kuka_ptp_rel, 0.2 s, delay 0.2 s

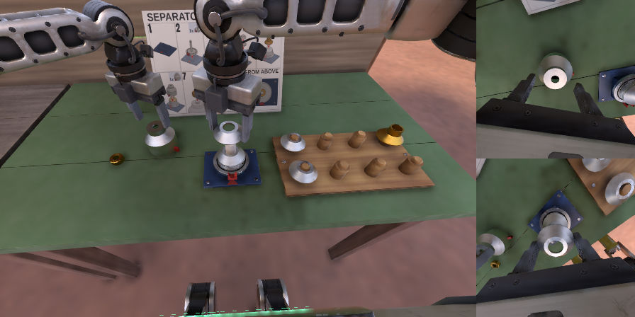R joints 103 14 -98 93 -77 85 -72, 415 2 146, 0 0 -100, -50 -87 0, 68. L joints 95 39 -97 84 -86 86 21, 512 204 104, 0 0 -100, -40 -92 0, 76. Torso joints 378. Base. Head -3 52. Camera 115 -3 424, 62 -3 -78, -4 -100 0

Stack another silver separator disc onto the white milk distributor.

R: PTP_REL {A1 -3.26, A2 -0.31, A3 -2.30, A4 0.10, A5 -3.30, A6 -3.01, A7 0.50}
R: GRIP(59.0)
